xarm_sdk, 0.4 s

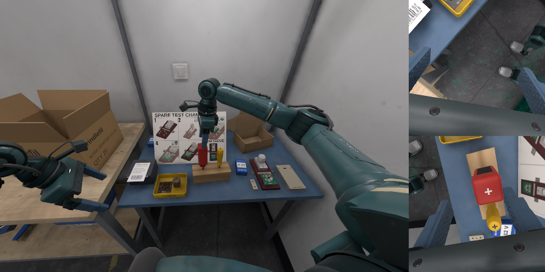R 534 -171 1068, 1 12 -99, 98 -20 -1, 64. L 432 183 1042, 10 -44 -89, -97 -22 1, 110. Camera 112 -28 1413, 76 -27 -59, -33 -94 0
right.set_servo_cartesian([534.0, -170.7, 1068.0, -179.3, -6.7, 78.2])
right.set_gripper_position(493)
left.set_servo_cartesian([432.2, 182.7, 1041.8, 179.6, -26.8, -77.0])
left.set_gripper_position(850)

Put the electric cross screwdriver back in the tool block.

right.set_servo_cartesian([487.4, -166.7, 1108.2, -179.3, -23.5, 77.7])
left.set_servo_cartesian([431.8, 182.1, 1042.2, 179.7, -26.8, -77.0])
